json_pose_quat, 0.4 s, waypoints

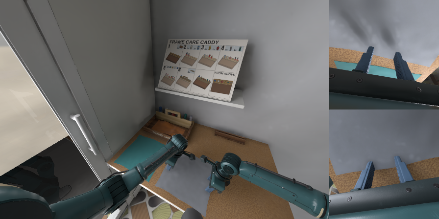R 410 -145 23, 5 16 -99, 96 -27 0, 44. L 471 58 26, 5 17 -98, -96 28 0, 44. Base. Head 12 33. Camera 116 18 627, 82 17 -54, 21 -98 0
{"right": {"position": [0.410, -0.145, 0.023], "rotation": [0.050, -0.795, -0.601, -0.068], "gripper": 0.044}, "left": {"position": [0.471, 0.058, 0.026], "rotation": [0.074, -0.597, 0.797, 0.053], "gripper": 0.044}, "base": [0.000, 0.000, 0.000], "head": [0.208, 0.576]}

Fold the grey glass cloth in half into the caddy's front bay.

{"right": {"position": [0.412, -0.145, 0.013]}, "left": {"position": [0.469, 0.059, 0.015]}}
